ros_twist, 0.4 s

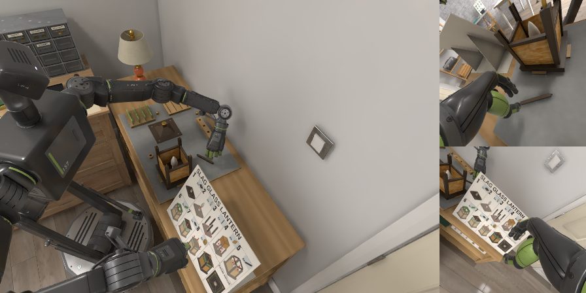R 524 -260 342, 0 1 -100, 65 76 0, 41, tips 15 19 124, 24 75 126, 6 75 125, -10 41 66, -22 39 59. L 540 316 81, -1 0 -100, 14 99 0, 19, tips 15 -29 125, 24 -64 125, 6 -64 125, -10 -40 66, -21 -39 59. Base. Camera 636 -458 1130, -5 62 -78, 98 18 8

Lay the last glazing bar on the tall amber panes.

right_twist: {linear: {x: -0.002, y: 0.000, z: 0.001}, angular: {x: 0.00, y: 0.00, z: 0.00}}
right_gripper: {position: 0.041}
right_thumb: {thumb_x: 0.000, thumb_y: 0.000, thumb_z: 0.000}
right_index: {index_x: 0.000, index_y: 0.000, index_z: 0.000}
right_middle: {middle_x: 0.000, middle_y: 0.000, middle_z: 0.000}
right_ring: {ring_x: 0.000, ring_y: 0.000, ring_z: 0.000}
right_little: {little_x: 0.000, little_y: 0.000, little_z: 0.000}
left_twist: {linear: {x: 0.001, y: 0.002, z: -0.030}, angular: {x: 0.00, y: -0.01, z: -0.04}}
left_gripper: {position: 0.019}
left_thumb: {thumb_x: 0.000, thumb_y: 0.000, thumb_z: 0.000}
left_index: {index_x: 0.000, index_y: 0.000, index_z: 0.000}
left_middle: {middle_x: 0.000, middle_y: 0.000, middle_z: 0.000}
left_ring: {ring_x: 0.000, ring_y: 0.000, ring_z: 0.000}
left_little: {little_x: 0.000, little_y: 0.000, little_z: 0.000}
cmd_vel: {linear: {x: 0.000, y: 0.000}, angular: {z: 0.000}}
